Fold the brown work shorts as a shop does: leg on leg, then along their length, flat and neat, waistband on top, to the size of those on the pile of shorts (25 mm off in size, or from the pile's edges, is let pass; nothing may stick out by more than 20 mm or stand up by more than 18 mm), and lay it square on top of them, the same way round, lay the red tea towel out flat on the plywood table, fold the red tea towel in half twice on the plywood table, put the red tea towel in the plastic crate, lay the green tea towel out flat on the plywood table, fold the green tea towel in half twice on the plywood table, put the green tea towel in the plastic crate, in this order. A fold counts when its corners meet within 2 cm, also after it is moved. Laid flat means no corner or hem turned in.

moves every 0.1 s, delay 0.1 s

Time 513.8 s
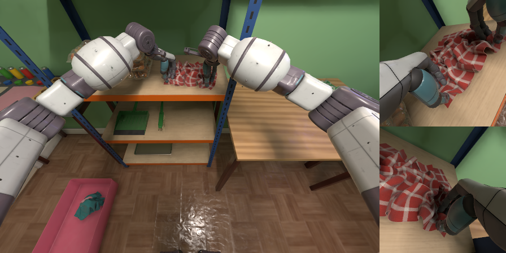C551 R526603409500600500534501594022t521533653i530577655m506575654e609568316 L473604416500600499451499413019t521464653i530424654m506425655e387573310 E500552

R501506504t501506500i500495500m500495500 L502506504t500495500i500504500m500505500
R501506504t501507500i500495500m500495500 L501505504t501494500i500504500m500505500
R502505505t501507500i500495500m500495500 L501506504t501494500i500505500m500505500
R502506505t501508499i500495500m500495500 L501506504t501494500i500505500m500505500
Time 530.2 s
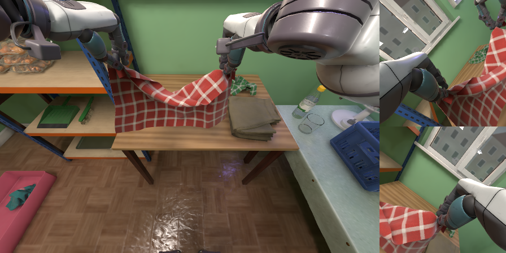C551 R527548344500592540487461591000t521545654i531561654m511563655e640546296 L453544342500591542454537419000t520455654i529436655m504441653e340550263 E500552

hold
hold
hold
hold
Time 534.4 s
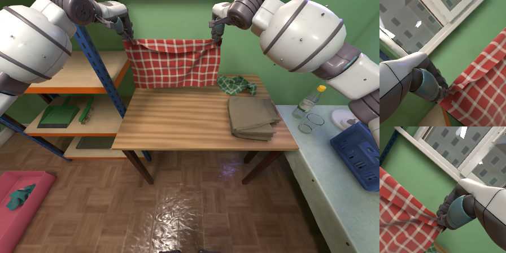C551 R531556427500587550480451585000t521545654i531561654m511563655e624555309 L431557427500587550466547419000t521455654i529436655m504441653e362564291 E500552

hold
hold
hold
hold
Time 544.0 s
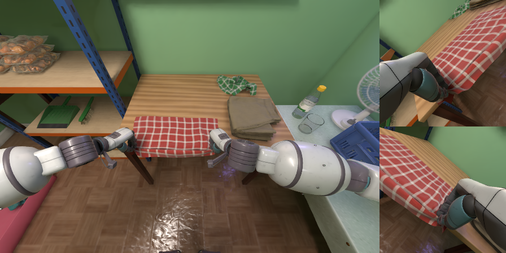C551 R531645332500599514479487597000t521545654i531561655m511563655e648589266 L431646332500599513466513407000t521454654i529436655m504441654e333567228 E500552

R500501525493500501500e495491516 L500500525493500500500e508513521
R500501523494500500500 L501502523494500500500
R501500521495500500500 L500501521496500500500
R500501518496500500500 L500502517496500500500
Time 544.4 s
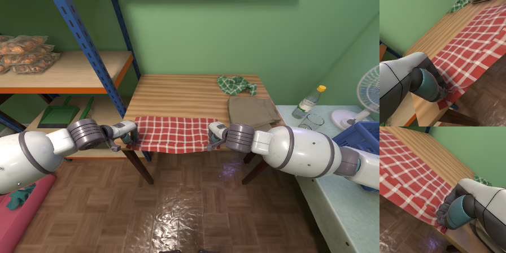C551 R531646341500600504480496598000t521545654i531561655m511563655e646587272 L431646341500600504466504406000t521454654i529435655m503440654e337572236 E500552

R500500514498500500500 L500500514
R500500510498500500500 L500500510498500500500
hold
R500500502 L500499502
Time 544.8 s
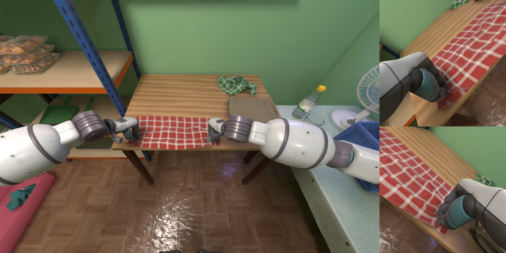C551 R531646346500600500480500598000t521545654i531561655m511563655e644586275 L431647346500600500465500406000t521454654i529435655m503440654e339576241 E500552

hold
L500500500
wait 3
R500502500 L500502500
R500504500 L500504500
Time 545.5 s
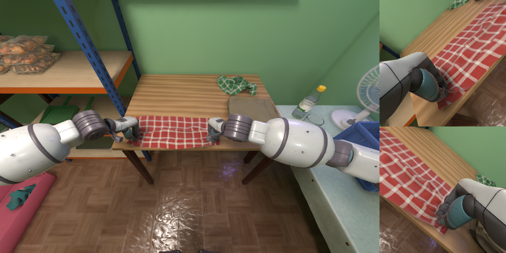C551 R531646346500600500480500598000t521545654i531561655m511563655e643586276 L431647346500600500466500406000t521454654i529435655m503440654e339576242 E500552

R500505500 L500505500
R500505500 L500505500
hold
R500503500 L500502500
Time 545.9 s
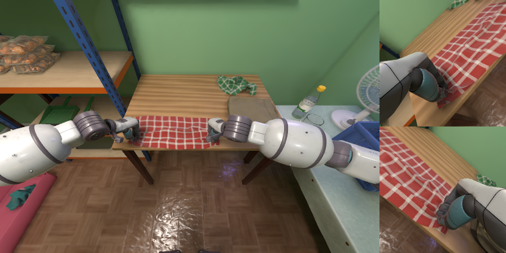C551 R531647347500600500480500598000t521545654i531561655m511563655e643587276 L431648347500600500466500406000t521454654i529435655m503440654e339577242 E500552

hold
hold
hold
hold
Rt504528489i498487494m496492495 Lt504472488i500515493m503503496
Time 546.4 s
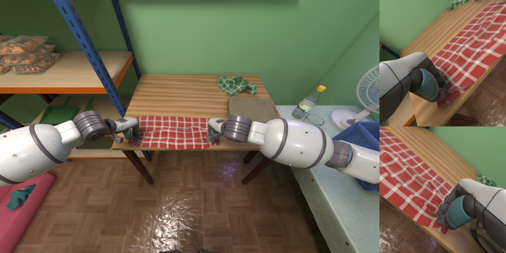C551 R531647347500600500480500598000t521545654i531561655m511563655e643587276 L431648346500600500465500406000t521454654i529435655m503440654e339577242 E500552

R500502499t502502497i499510500m495511499 Lt502499497i501493499m501485500
Rt501482499i499522500m496525499 L500502499t500520499i501476499m501474500
Rt502476500i499526501m498528500 Lt500525500i500476500m501471501
Rt500476501i500523500 Lt500527501i500479500m502479500
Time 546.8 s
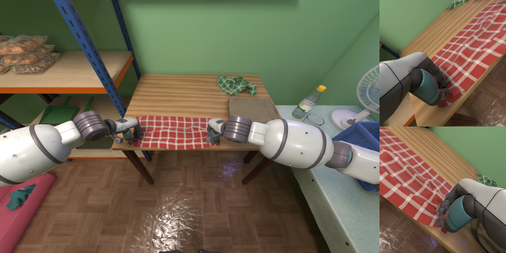C551 R531648346500600500480500598019t521538652i530576655m506580654e643587275 L431648346500600500466500406020t522461652i530421655m505421654e339577242 E500552

Rt500484500i500512500 Lt500519499i500492500m502486499
R500501500t500490499m500502500 Lt500512499m501492499
Rt500496500i500501500 Lt500503500m500497500
Rt500504501 Lt500494501m499503501
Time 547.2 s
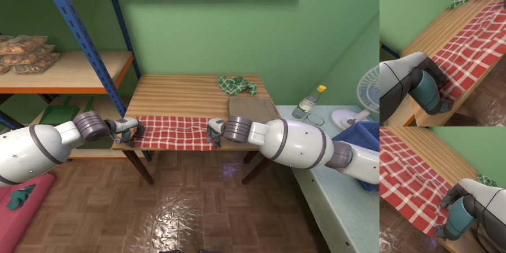C551 R531648346500600500480500598055t521517652i530592655m506592654e643587275 L431648346500600500466500406059t521485652i530408655m507402654e339577241 E500552

Rt500508501i500497500m500499500 Lt500492501m499505501
Rt501515499i500493499m500497499 Lm499505500
Rt501520497i500488498m500494499 Li500502500m500501500
Rt501515497m500494499 Lt501488498i500509499m500504499
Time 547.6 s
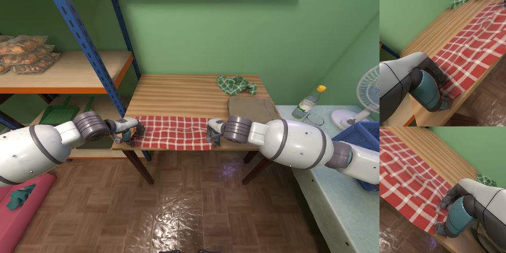C551 R531648346500600500480500598040t522528653i530587654m506590654e643587275 L431648346500600500465500406050t521478653i530408655m506407654e339577241 E500552

Rt500505499i500496499m500496500 Lt501479496i500515497m500506498
Rt499498501i500499501m500497501 Lm500507499
Rt499496502i500501501 Lt500494499i500505499
Rt499496501 Lt500503501i500500501
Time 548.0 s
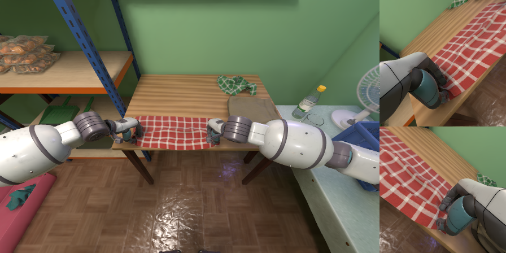C551 R531648346500600500480500598026t522537652i530581654m506585654e643587275 L431648346500600500466500406021t522459650i530422652m506413653e339577241 E500552

Rt500498501m500498500 Lt499506502i500498502m500501501
Lt499513503i500489502m500496501
Rt500499501m500499500 Lt499514502i500487501m500494501
Lt500511501
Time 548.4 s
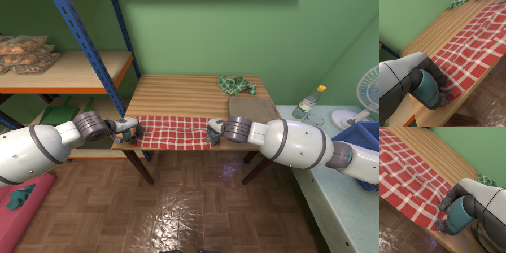C551 R531648346500600500480500598027t522534653i530581654m506583654e643587275 L431648346500600500466500406034t521468653i530415654m506412654e339577241 E500552

Lt500508500
Ri500499501 Lt500503500
Lt500501500m500499500
Rm500499500 L500501500t500499500
